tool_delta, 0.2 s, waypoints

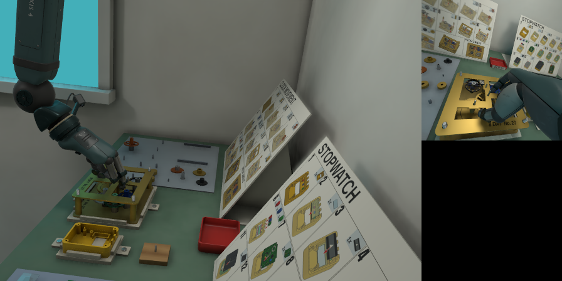R -185 371 726, 21 93 32, 86 -2 -51, 29, tips 16 16 124, 15 77 125, 6 43 74. Base. Camera 1230, 3 33 94, 100 -10 0

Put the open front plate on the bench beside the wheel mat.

R500500501500500500495t499506500i500495500m500500500 B500500500
